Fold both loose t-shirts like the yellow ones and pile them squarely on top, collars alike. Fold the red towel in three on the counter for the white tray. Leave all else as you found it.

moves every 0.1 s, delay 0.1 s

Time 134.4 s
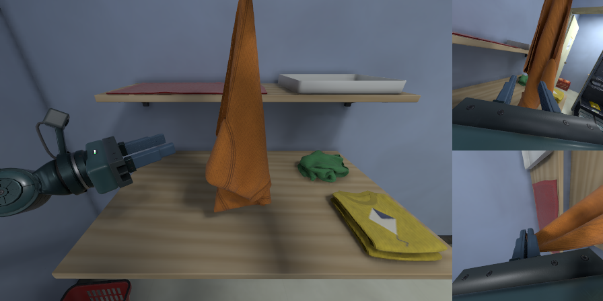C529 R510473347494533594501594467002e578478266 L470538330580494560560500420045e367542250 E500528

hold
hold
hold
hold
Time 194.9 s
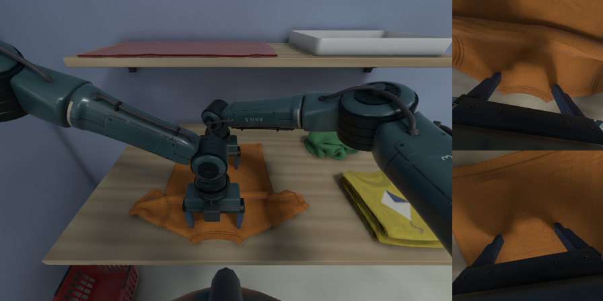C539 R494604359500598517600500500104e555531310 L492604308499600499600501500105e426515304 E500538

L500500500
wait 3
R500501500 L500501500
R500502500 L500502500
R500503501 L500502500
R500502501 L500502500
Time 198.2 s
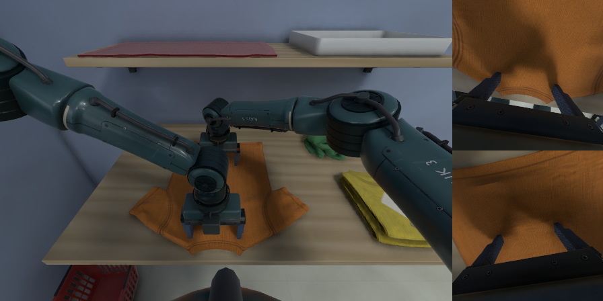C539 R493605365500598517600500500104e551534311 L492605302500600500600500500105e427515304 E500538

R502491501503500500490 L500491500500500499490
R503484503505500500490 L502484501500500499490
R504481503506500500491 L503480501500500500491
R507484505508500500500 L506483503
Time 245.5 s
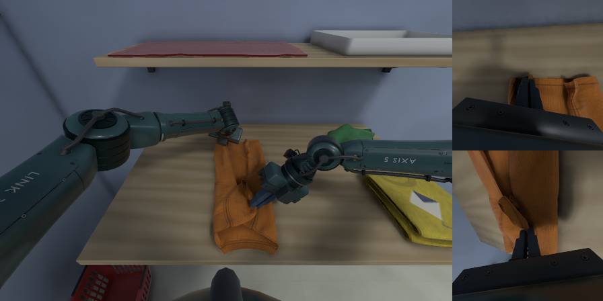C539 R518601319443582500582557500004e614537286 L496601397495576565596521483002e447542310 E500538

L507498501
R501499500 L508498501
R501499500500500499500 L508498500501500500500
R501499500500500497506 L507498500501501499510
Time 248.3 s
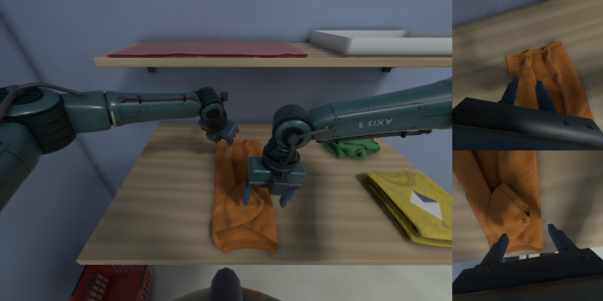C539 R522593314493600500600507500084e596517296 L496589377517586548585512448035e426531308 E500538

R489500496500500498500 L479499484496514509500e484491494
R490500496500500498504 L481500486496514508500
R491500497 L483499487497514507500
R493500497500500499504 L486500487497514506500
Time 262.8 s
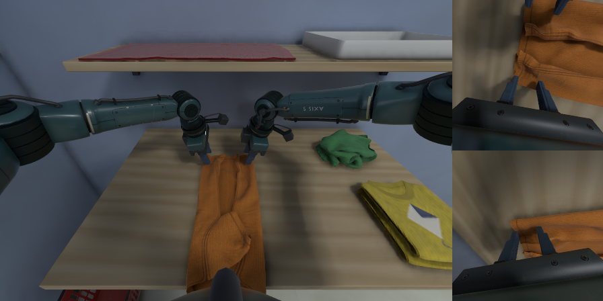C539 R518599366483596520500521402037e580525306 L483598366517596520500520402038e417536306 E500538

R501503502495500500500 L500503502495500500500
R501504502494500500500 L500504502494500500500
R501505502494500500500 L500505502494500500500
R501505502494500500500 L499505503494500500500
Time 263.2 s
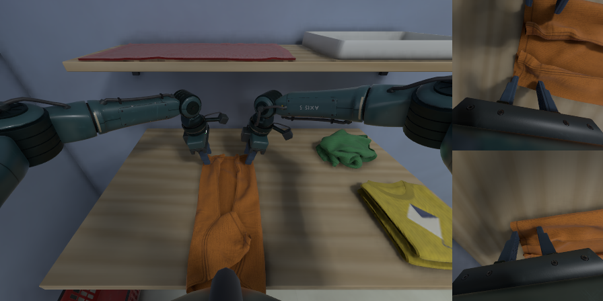C539 R518600366483598514500514401037e578528307 L483600366518598514500514401038e420537307 E500538

R501504502493500500500 L500504503493500500500
R501504502494500500500 L500504502494500501500
R501504502495500500500 L500504501495500500500
R501503501496500500500 L500503501496499500500
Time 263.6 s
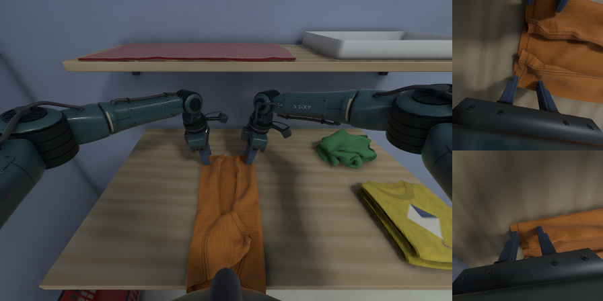C539 R518602367483598504500504400037e574531309 L483602367517598504500504400038e425540308 E500538

R500502501497500500500 L500502501497500500500
L500501501
hold
hold
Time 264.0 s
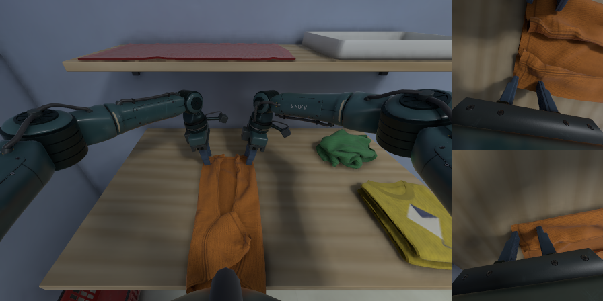C539 R518603368483598500500500400037e572533309 L482603368518598500500500400038e427541309 E500538

hold
R500501500 L500501500
R500503500 L500503500
R500504500 L501504500
R500504500 L501504500
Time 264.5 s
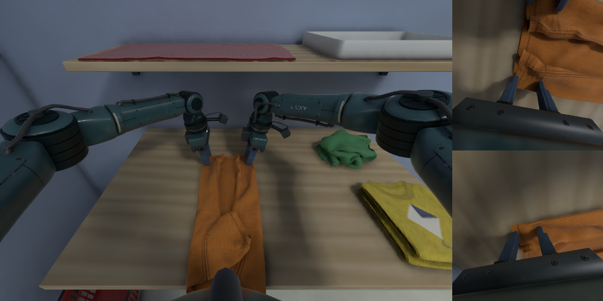C539 R518604368483598500500500400037e572533309 L482603368518598500500500400038e427541309 E500538

R499503500 L501503500
R499504500 L500503500
L500504500
R500503500 L501504500
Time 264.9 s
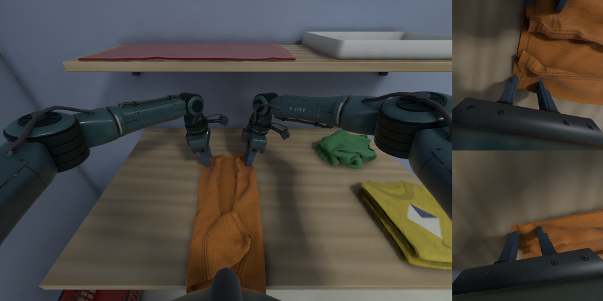C539 R518604368483598500500500400037e572534310 L483605368518598500500500400038e427542309 E500538

R499504500
R499504500500500500496 L500503500500500500494
R500503499 L500503500
R500504498500499500495 L500503499500500500494
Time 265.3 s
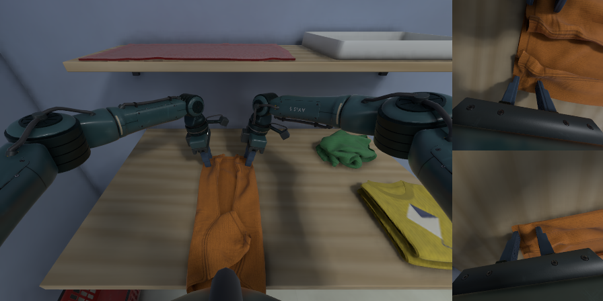C539 R518604368483598500500500400033e572534310 L483605368518598500500500400032e427542309 E500538

R500504498 L500504498
R500504498499500500495 L500504498500500500497
R500504498 L500504498
R500504498500500500496 L500504498499499500495
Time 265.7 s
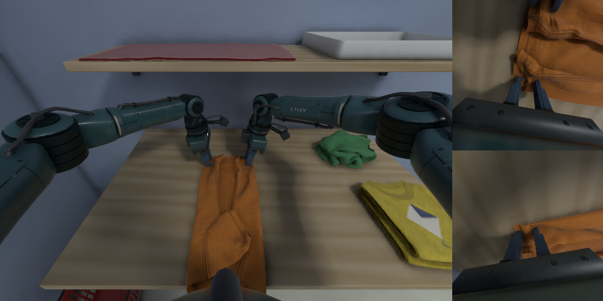C539 R518604367483598500500500400024e572534310 L483605367518598501500501400025e427542309 E500538

R500504497 L500504497
R500504497499500500495 L500504497500500500496
R500504497 L500503497
R500504498500500500496 L500504498499500500495
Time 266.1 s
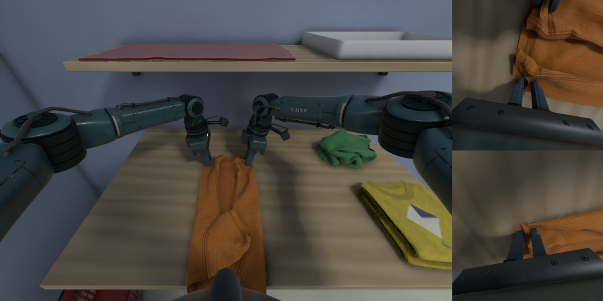C539 R518604366482598500500500400015e573533309 L483605366518598501500501400016e426542309 E500538

R500504497 L500504498
R500504497499500500496 L500504497500500500497
R500504497
R500504497499500500497 L500504497499500500497
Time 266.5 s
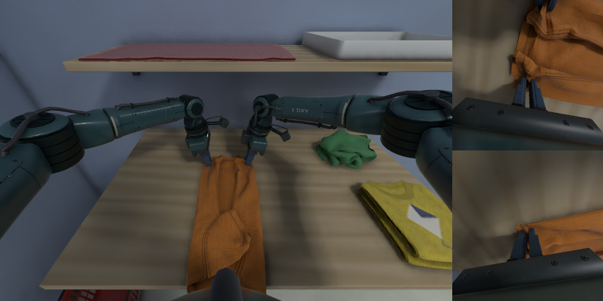C539 R518604365482598500500500400007e574533309 L483605365518598501500501400008e425542308 E500538

R500504497 L500504497
R500505497 L499504497
L499504497
R501504497 L500504497
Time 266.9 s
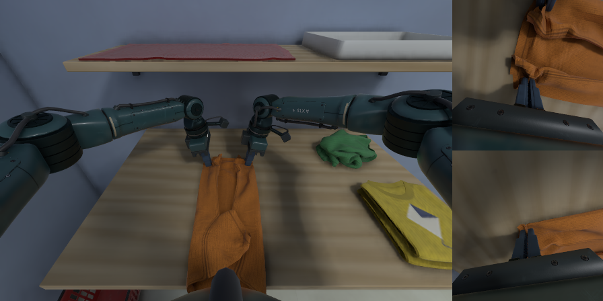C539 R518605365482598500500500400003e574533309 L483605364518598501500501400003e424542308 E500538

R501504497500500499490
hold
R500505499499500500500
hold
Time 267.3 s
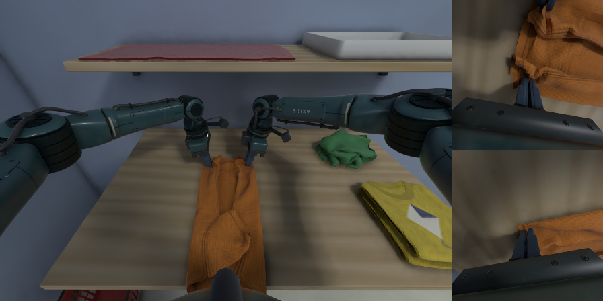C539 R518604364483599501500501400003e575532309 L483605364518598501500501400003e424542308 E500538

hold
R500502498502500500500 L499502498502500501500
R500500498505500500500 L499499497505500501500
R500495497508500500500 L500494497508500500500
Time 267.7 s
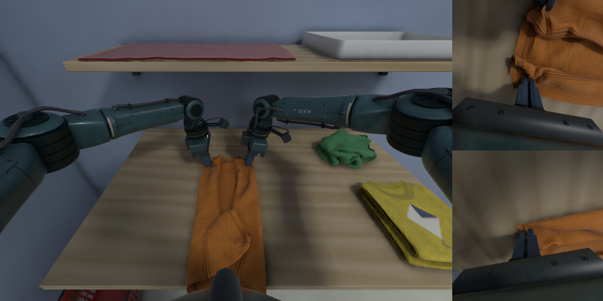C539 R518604364482598503500503400003e576532308 L483605364517599503500503400003e423541308 E500538

R500491496511500499500 L500489497510500500500
R501486496513500500500 L500485496512500500500
R500484495513500500500 L500483494513500500500
R500483494512500500500 L500483493513500499500
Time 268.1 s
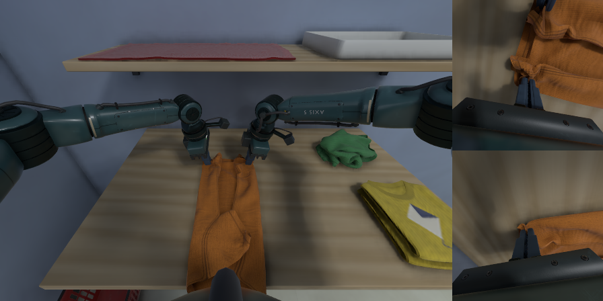C539 R518600362483597519500519402003e581526306 L483600362517597518500519402003e417538306 E500538

R499482493512500500500 L500482492512500499500
R499482492511500500500 L500483492510500500500
R500483492510500500500 L501483492509500500500e491485494
R500484492509500500500 L500484492509500500500e489487493
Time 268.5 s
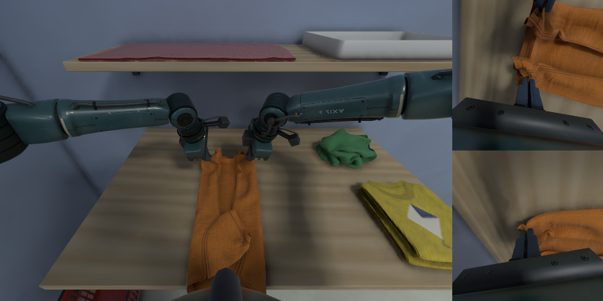C539 R518593359483592535500535406003e586519302 L483593359517592535500535406003e410533302 E500538

R500484491509500500500 L500484490509501500500e489490493
R499484490509500500500 L500485489509500500500
R500486489509500500500 L500486489508500500500
R501488489507500500500e505489492 L500489489507500500500
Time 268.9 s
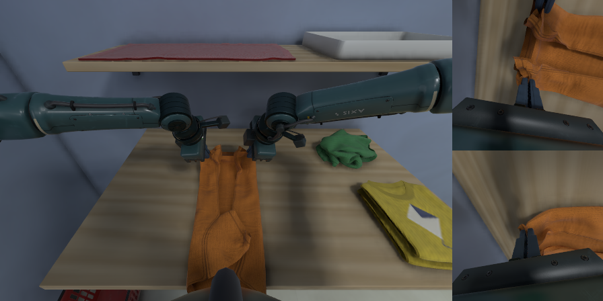C539 R518586355483587547500548412003e590513298 L483586355517587547500548412003e406528300 E500538

R500490490506500500500e503489493 L500490490506500500500
R500492492505500500500 L500493492504500500500
R500495495503500500500 L499495495503500500500
R500498498 L500498497
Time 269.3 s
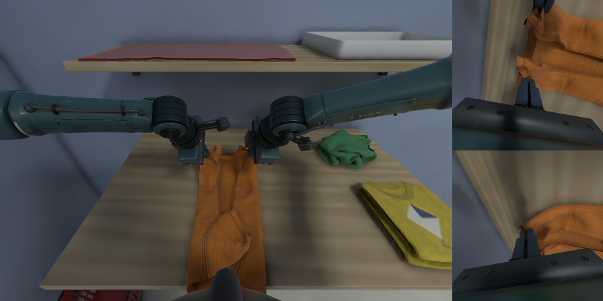C539 R518582351482582554500555416003e592509295 L483582351517583554500555416003e403526298 E500538

hold
L500500500
R500500500
hold
B495500500
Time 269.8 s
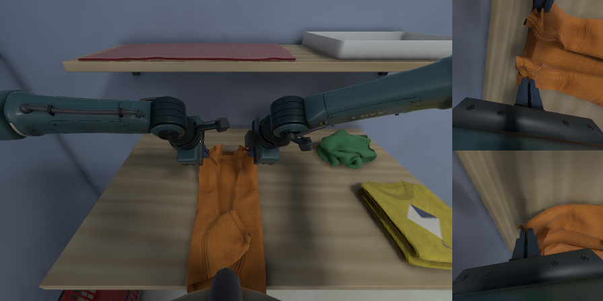C539 R518582350483582554500555417003e592508295 L483582350517582555500555417003e403526297 E500538

B484500500
R500499499501500500500 B469500500
B456500500
B447500500
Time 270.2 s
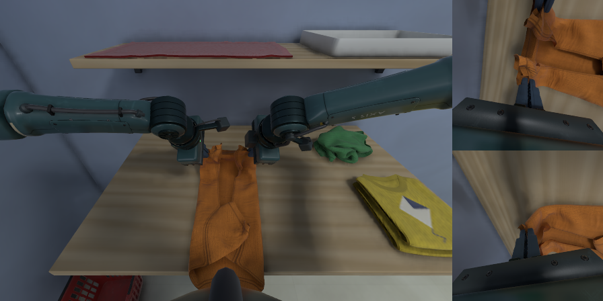C539 R518582350482582554500555417003e592508297 L483582350517582554500555417003e403526299 E500538

B441500501
B439500501
B441500500
B447500500
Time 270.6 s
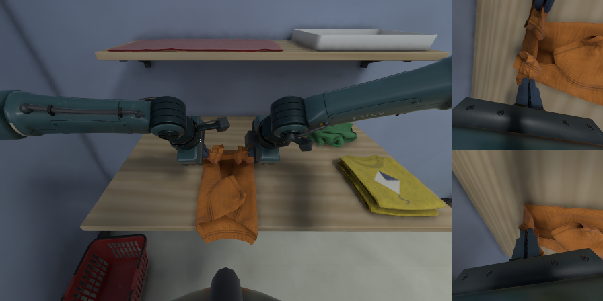C539 R518582350483582555500556417003e592508298 L483582350517582555500555417003e403526301 E500538

B457500500
B470500500
B483500500
hold
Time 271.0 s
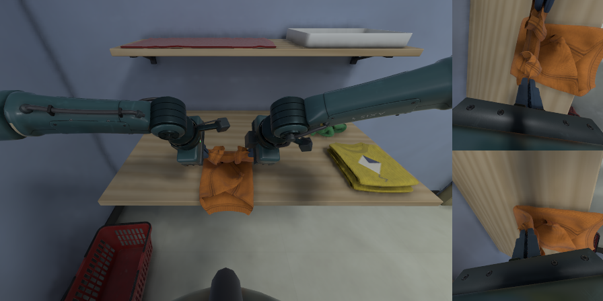C539 R518581351483582555500556417003e592508296 L483581350517582555500556417003e403526299 E500538

hold
hold
hold
hold
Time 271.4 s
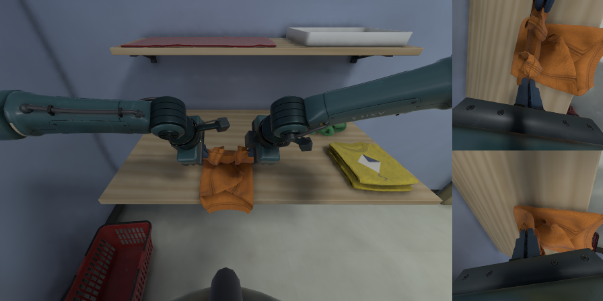C539 R518582350483582555500555417003e592508295 L483582350517582555500555417003e403526297 E500538

hold
hold
R500502498501500500500 L500502498501500500500
R500504496502500500500 L500504496502500500500
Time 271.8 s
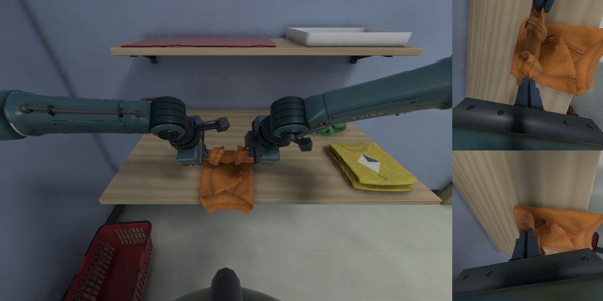C539 R518582350482582555500556417003e592508295 L483582350517582555500556417003e403526297 E500538

R500507494504500500500 L500507494504500500500
R500509492505500500500 L500509491505500500500
R500511489506500500500 L500511489505500500500
R499512488506500500500 L500512488505500500500
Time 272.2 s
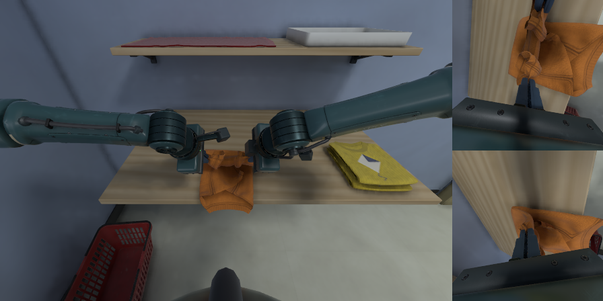C539 R518585347482578559500560420003e592510295 L483585347517579560500560420003e402528297 E500538

R499512487506500500500 L499513488506500500500
R499512487505500500500 L499513487506500499500
R500512487505500500500 L500512487505500499500
R500512487505500500500 L500512487504500500500
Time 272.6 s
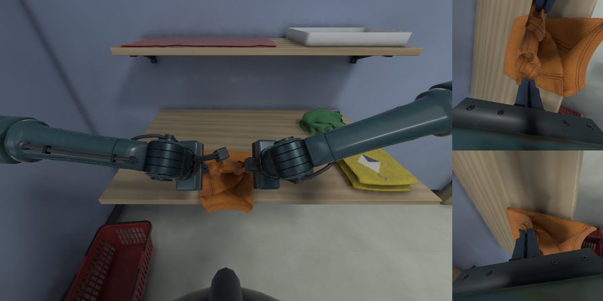C539 R518590342482573566500567426003e593514297 L483590342518573566500567426003e401532297 E500538

R500512487504500500500e496508505 L500512487504500500500
R499512487504500500500 L500512486504500500500
R499511487504500500500 L500511487503500500500
R500510489 L500510489502500500500
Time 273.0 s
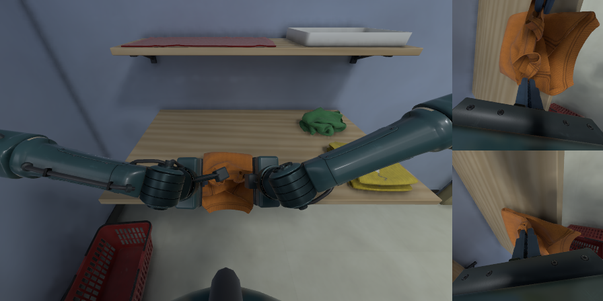C539 R518595336482569570500572430003e592518299 L483595336518569570500571430003e401537298 E500538

R501507492502500500500 L500507492502500500500e503502502
R500505494 L499505494e503502501
R500503497 L500502497
hold
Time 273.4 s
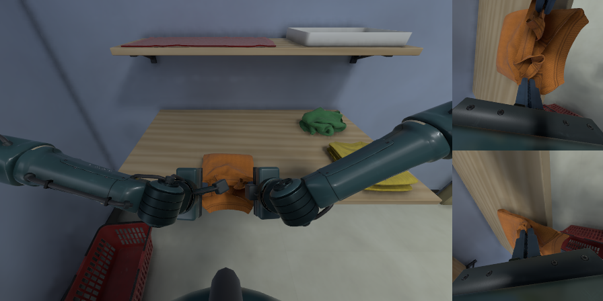C539 R518598333482567572500573432003e591522301 L483598333518567572500573432003e402538298 E500538

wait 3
L500500501
hold
R500500501 L500500501
hold
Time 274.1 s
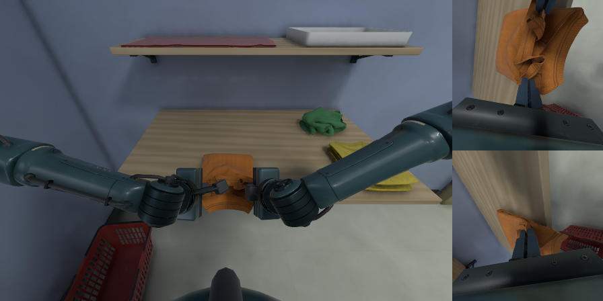C539 R518598333482567572500573432003e591522301 L483598333518567572500573432003e402539298 E500538

hold
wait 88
R500500499501500500500 L500501499501500500500
R500501497 L500501497
R500502495502501500500 L500502495502500500500
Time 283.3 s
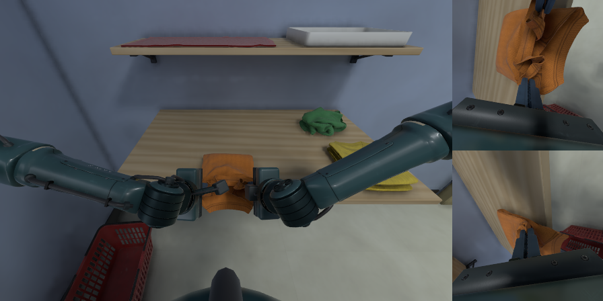C539 R518598333482567572500574432003e591522301 L483598333518567572500573432003e402539298 E500538

R500502494503501500500 L500502494503500500500
R500502492503500500500 L500503492503500501500
R500503492503500500500 L500503492504500501500
R500503492504500500500 L500503493504500500500
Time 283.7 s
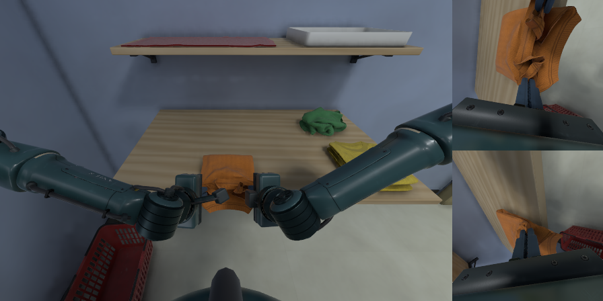C539 R518599330483564575500576435003e590524302 L483599330517564575500576435003e402541299 E500538

R500503493504500500500 L500502493
R500502495 L500502494502500500500
R500501497501500500500 L500501497
L500501499
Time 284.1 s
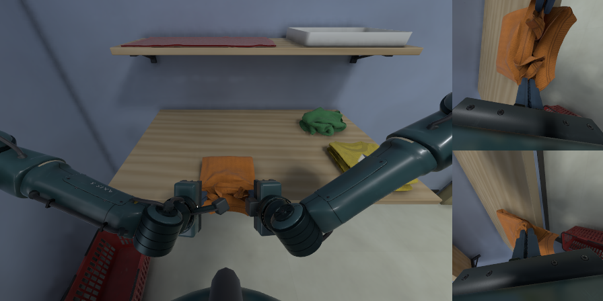C539 R518600327483561577500579438003e588527303 L483600327517561577500579438003e403543299 E500538

R500500499
hold
hold
R500500501500500500510 L500499501
R500499502500500500507 L500498502500500500507
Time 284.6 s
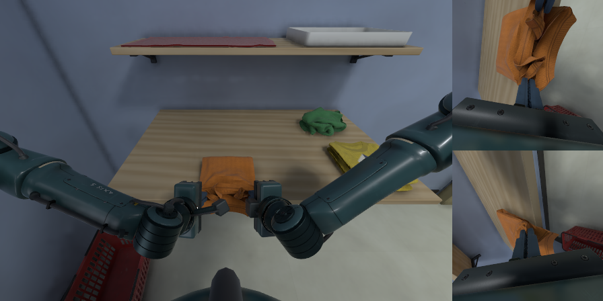C539 R518600327483561578500579438003e588527303 L483600327517561578500579438003e404544299 E500538

R500498503 L500497502
R500497504500500500507 L500497503500500500514
R500497503 L500497503
R500497502500500500508e499493500 L499497503500500500505
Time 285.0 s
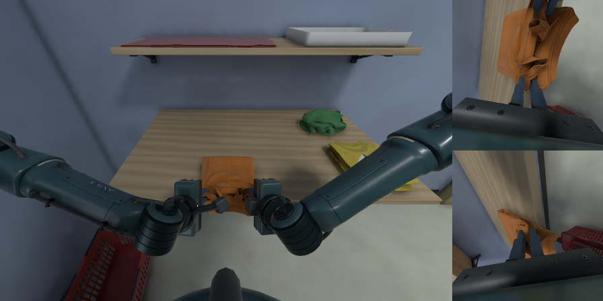C539 R518599328483561578500579438014e589527303 L483599328517561578500579438017e403543299 E500538

R500497502e498496499 L500497501
R500498501500500500503e499499499 L500498500500500499504
R500499499e500499500 L500499499
R500498497 L500498498
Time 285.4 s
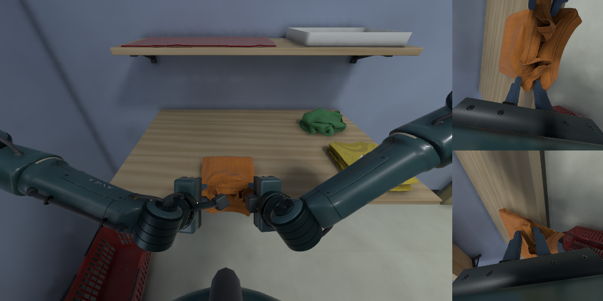C539 R518598329483561578500579438025e588525303 L483598329517561577500579438026e403542299 E500538

R500499495 L500499494
R500500493 L500500492
R500500493 L500500493
R500500494501500500503 L500500495
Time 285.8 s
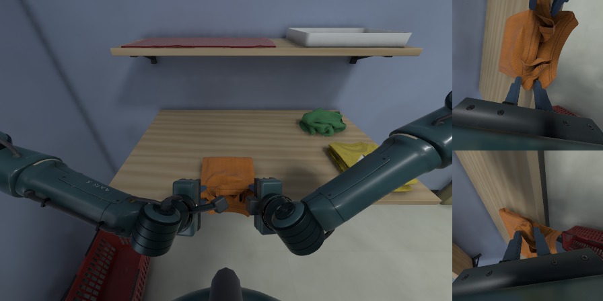C539 R518598327483561577500579438025e588525303 L483598327518561577500579438026e403543299 E500538

hold
L500500499
hold
hold
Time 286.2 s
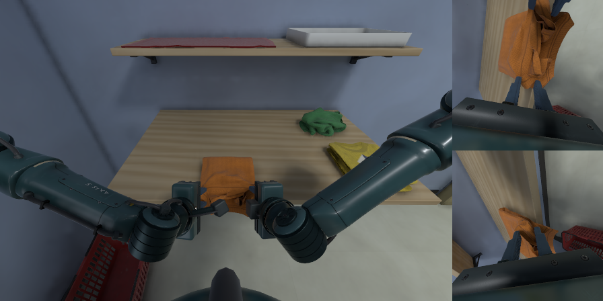C539 R518598325483560578500579439028e588526303 L483598325518561578500579438026e403543299 E500538

hold
R500500500499500500497
R500500500499500500509
R500500500500500500500
R500500500
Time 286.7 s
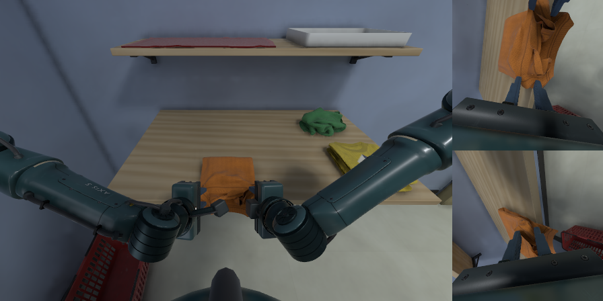C539 R518598325483561577500579438027e588526303 L483598325518561578500579438026e403543299 E500538

hold
hold
B498500500
B496500500
B494500500
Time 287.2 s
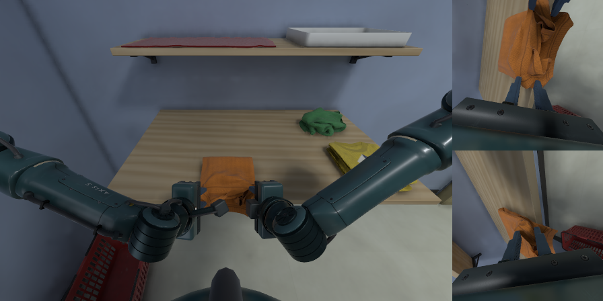C539 R518598325483561578500579438027e588526303 L483598325518561577500579438026e403543299 E500538

B493500500
B492500500
B491500500
B490500500
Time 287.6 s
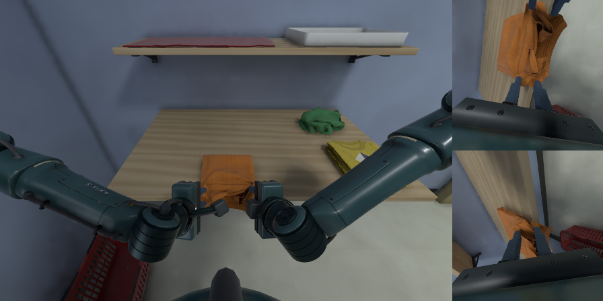C539 R518598325483561578500579438027e588526304 L483598325518561578500579438026e403543300 E500538

B490500500
B490500500
B490500500
B490500500
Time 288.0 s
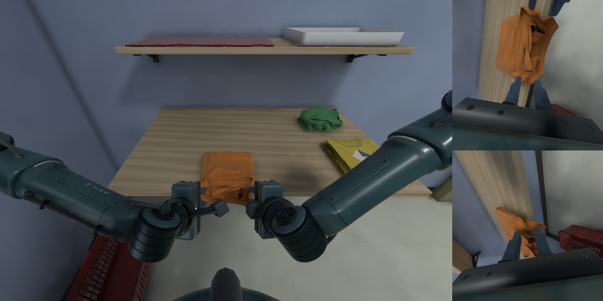C539 R518598325483561578500579438027e588526304 L483598325518561578500579438026e403543300 E500538

B490500500
B490500500
B491500500
B492500500
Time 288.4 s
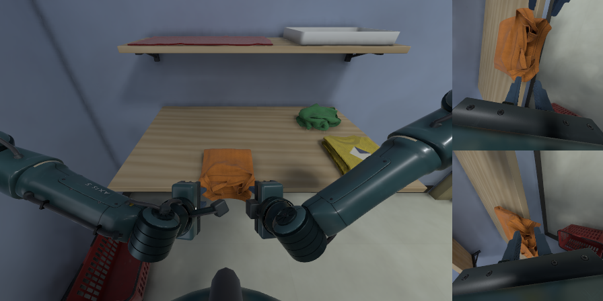C539 R518598325483561578500579438027e588526304 L483598325518561578500579438026e403543300 E500538

B494500500
B495500500
B496500500
hold
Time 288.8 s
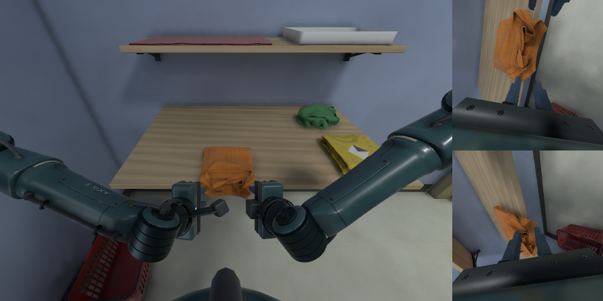C539 R518598325483561578500579438027e588526303 L483598325518561578500579438026e403543299 E500538

hold
hold
hold
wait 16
R500496502498500500500 L500496502498500500500
